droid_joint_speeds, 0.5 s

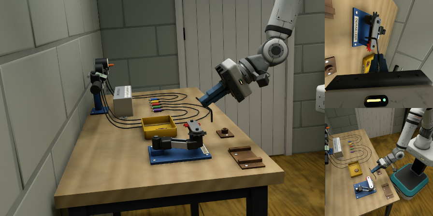R joints -8 30 126 36 -37 57, 658 1 124, 81 -24 -53, 57 14 81, 3. Torso joints 489. Camera 1099 828 352, -35 -91 -25, -93 37 -7

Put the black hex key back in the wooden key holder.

[0.09, -0.05, -0.01, -1.28, 0.45, -0.19, 1.00, 0.000]
